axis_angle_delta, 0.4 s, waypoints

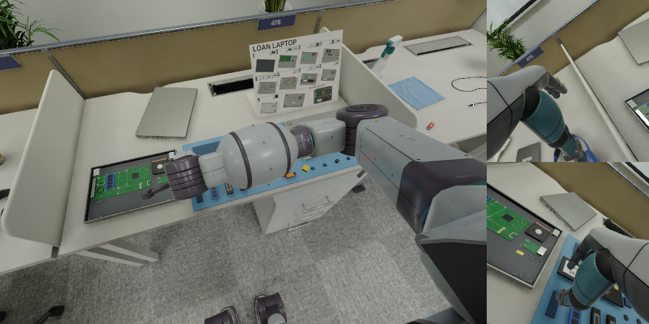R 529 61 826, 1 1 -100, 100 -2 1, 30, tips 21 23 153, 22 93 155, 9 55 92. L 642 580 1022, 0 0 -100, -100 0 0, 119, tips 21 13 152, 30 -130 154, 6 -130 154. Base. Head -17 58. Camera 181 -20 1432, 51 -15 -85, -29 -96 0

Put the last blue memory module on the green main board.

right position: -2.8 -7.0 -1.3; rotation: -0.59 0.81 -0.05 0.5; gripper: 3.0; thumb: 0.0 0.0 0.0; index: 0.0 0.1 0.0; middle: 0.0 0.0 0.0
left position: 0.0 0.0 0.0; rotation: 0.84 0.46 0.28 0.1
base: 0.0 0.0 0.0
